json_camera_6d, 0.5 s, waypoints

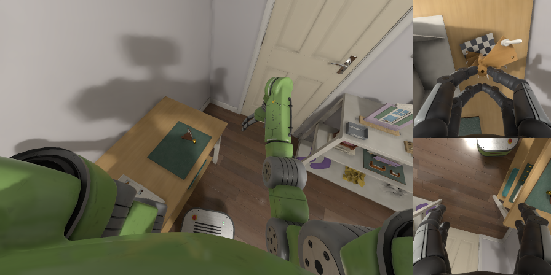R 266 -47 731, 0 53 84, -99 -14 9, 126, tips 18 -74 147, 18 74 147, -18 74 147, -18 -74 147. L -631 276 590, -6 56 83, -80 -52 29, 11, tips 18 14 146, 18 -13 146, -18 -5 145, -18 5 145. Base. Camera 870, 0 -53 -85
{"right": {"position": [0.266, -0.047, 0.731], "rotation": [-0.167, 0.833, -0.527, -0.986, -0.141, 0.089], "gripper": 0.126, "thumb": [0.018, -0.074, 0.147], "index": [0.018, 0.074, 0.147], "middle": [-0.018, 0.074, 0.147], "ring": [-0.018, -0.074, 0.147]}, "left": {"position": [-0.631, 0.276, 0.590], "rotation": [-0.595, 0.644, -0.482, -0.802, -0.520, 0.295], "gripper": 0.011, "thumb": [0.018, 0.014, 0.146], "index": [0.018, -0.013, 0.146], "middle": [-0.018, -0.005, 0.145], "ring": [-0.018, 0.005, 0.145]}, "base": [0.000, 0.000, 0.000]}

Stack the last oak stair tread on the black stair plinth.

{"right": {"position": [0.265, -0.047, 0.731], "rotation": [-0.167, 0.833, -0.527, -0.986, -0.141, 0.089], "gripper": 0.126, "thumb": [0.018, -0.074, 0.147], "index": [0.018, 0.074, 0.147], "middle": [-0.018, 0.074, 0.147], "ring": [-0.018, -0.074, 0.147]}, "left": {"position": [-0.631, 0.283, 0.602], "rotation": [-0.616, 0.630, -0.472, -0.785, -0.536, 0.310], "gripper": 0.000, "thumb": [0.018, -0.005, 0.137], "index": [0.018, 0.014, 0.132], "middle": [-0.018, 0.020, 0.130], "ring": [-0.018, -0.019, 0.131]}, "base": [0.000, 0.000, 0.000]}
